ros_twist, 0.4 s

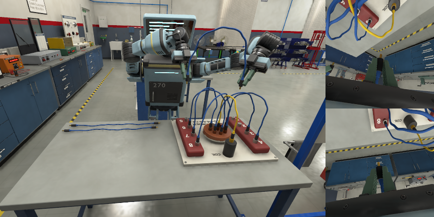R 594 72 407, 61 12 -79, -21 98 -1, 14. L 655 310 403, 36 -52 -78, 82 58 -1, 14. Base. Camera 1345 -64 604, -90 3 -44, 2 100 3

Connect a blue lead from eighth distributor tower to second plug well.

right_twist: {linear: {x: 0.000, y: 0.000, z: 0.000}, angular: {x: 0.00, y: 0.00, z: 0.00}}
right_gripper: {position: 0.000}
left_twist: {linear: {x: 0.000, y: 0.000, z: 0.000}, angular: {x: 0.00, y: 0.00, z: 0.00}}
left_gripper: {position: 0.000}
cmd_vel: {linear: {x: -0.099, y: -0.061}, angular: {z: 0.555}}
